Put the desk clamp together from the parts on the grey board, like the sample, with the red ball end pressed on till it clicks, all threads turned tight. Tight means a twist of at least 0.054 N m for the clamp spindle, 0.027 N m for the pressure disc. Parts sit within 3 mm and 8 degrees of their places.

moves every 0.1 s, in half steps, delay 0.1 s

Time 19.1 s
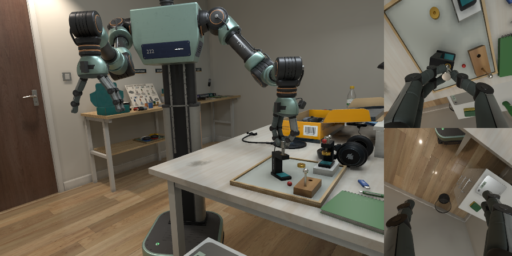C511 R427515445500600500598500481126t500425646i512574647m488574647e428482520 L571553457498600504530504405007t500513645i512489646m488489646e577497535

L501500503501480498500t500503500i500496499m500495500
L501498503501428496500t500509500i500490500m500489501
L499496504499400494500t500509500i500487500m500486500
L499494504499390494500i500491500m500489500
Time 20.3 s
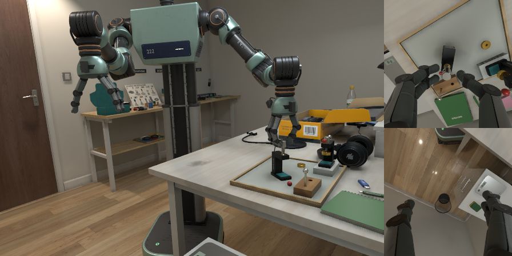C511 R427515444500600500598500481126t500425646i512574647m488574647e428482520 L571553458500600501590500543033t500525646i512476646m488476646e579497537

L498496503498390499500
L496496502500392500500
L496496502500390500500
L496498502500392500500
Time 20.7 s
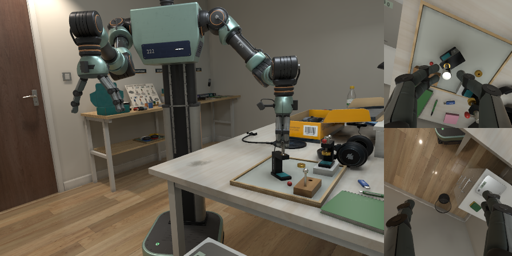C511 R427515444500600500598500481126t500425646i512574647m488574647e428482520 L571553459500600500529500596033t500525646i512476646m488476646e579497538

L496498502500388500500
L496498502500388500500
L497496501500392500500
L497496501500390500500
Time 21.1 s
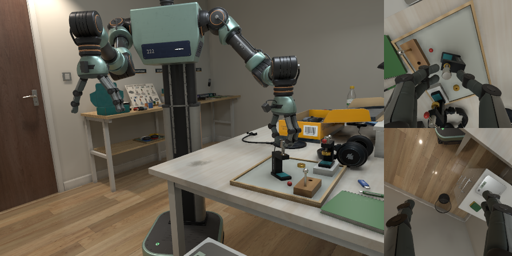C511 R427516444500600500598500481126t500425646i512574647m488574647e428482520 L570553459500600500451500587033t500525646i512476646m488476646e579497538

L497498501500390500500
L499498502500392500500
L500496500500388500500
L500496500500388500500t500498499
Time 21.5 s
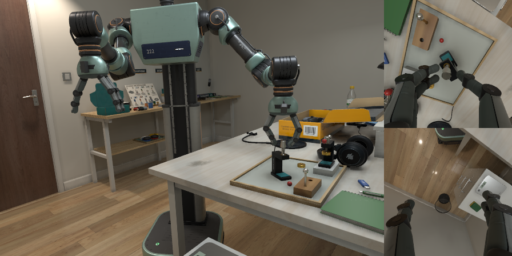C511 R427516444500600500598500481126t500425646i512574647m488574647e428482520 L570553458499600500403499524033t500525646i512476646m488476646e579498538

L500498500500392500500t500494499i500504500m500504500
L499498502501392498500t500494500
L499498502501390498500t500496500m500504500
L499496502500390500500t500500501i500500501m500501500
